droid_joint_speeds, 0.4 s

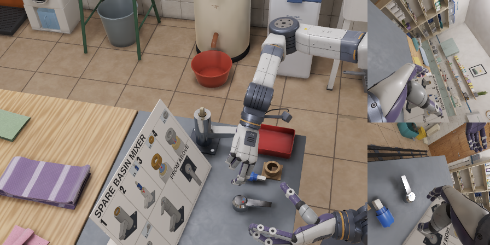R joints 78 41 -80 110 73 -51 -24, 550 -43 118, 43 -2 -90, 6 100 1, 71, tips 15 3 124, 24 90 125, 6 89 126, -10 40 66, -21 39 60. L joints 16 16 10 143 22 -68 109, 520 233 337, 72 -67 15, -69 -70 18, 96, tips 15 12 123, 21 -106 124, 4 -106 125, -13 -107 122, -28 -104 102. Torso joints 648. Camera 685 781 1218, 0 -68 -73, -99 8 -7

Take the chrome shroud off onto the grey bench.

[0.13, 0.33, 0.24, -0.19, 0.67, -0.21, -0.64, 0.26, 0.000, 0.000, 0.000, 0.000, 0.000, 0.000, 0.000, 0.000, 0.000, 0.000, 0.000, 0.000, 0.000, 0.000, 0.000, 0.00, 0.00, 0.00, 0.00, 0.00, 0.00, 0.00, 0.00, 0.000, 0.000, 0.000, 0.000, 0.000, 0.000, 0.000, 0.000, 0.000, 0.000, 0.000, 0.000, 0.000, 0.000, 0.000, 0.000]
